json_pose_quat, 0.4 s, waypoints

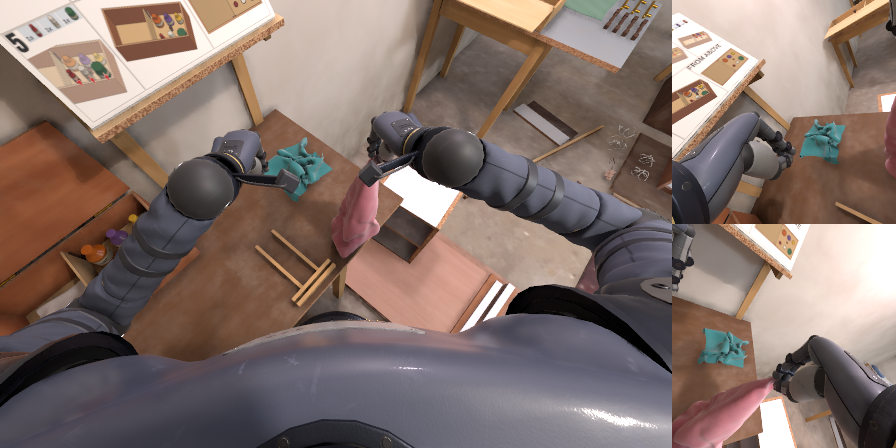R 458 -123 332, 25 7 -97, 94 23 26, 0, tips 15 36 125, 24 49 125, 7 49 126, -10 43 56, -22 42 51. L 449 112 326, 24 -2 -97, -97 9 -24, 0, tips 15 -41 123, 24 -48 125, 6 -49 124, -10 -41 61, -22 -40 55. Base. Head -6 66. Camera 110 -6 782, 41 -4 -91, -10 -100 0
{"right": {"position": [0.458, -0.123, 0.332], "rotation": [0.076, 0.612, 0.780, 0.106], "gripper": 0.000, "thumb": [0.015, 0.036, 0.125], "index": [0.024, 0.049, 0.125], "middle": [0.007, 0.049, 0.126], "ring": [-0.010, 0.043, 0.056], "little": [-0.022, 0.042, 0.051]}, "left": {"position": [0.449, 0.112, 0.326], "rotation": [0.081, -0.670, 0.732, -0.091], "gripper": 0.000, "thumb": [0.015, -0.041, 0.123], "index": [0.024, -0.048, 0.125], "middle": [0.006, -0.049, 0.124], "ring": [-0.010, -0.041, 0.061], "little": [-0.022, -0.040, 0.055]}, "base": [0.000, 0.000, 0.000], "head": [-0.100, 1.149]}

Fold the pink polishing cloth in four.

{"right": {"position": [0.462, -0.118, 0.353], "rotation": [0.070, 0.509, 0.848, 0.133], "thumb": [0.016, 0.050, 0.121], "index": [0.022, 0.045, 0.124], "middle": [0.006, 0.042, 0.122], "little": [-0.021, 0.041, 0.051]}, "left": {"position": [0.449, 0.111, 0.326], "thumb": [0.014, -0.044, 0.122], "index": [0.025, -0.051, 0.125], "little": [-0.021, -0.040, 0.055]}}
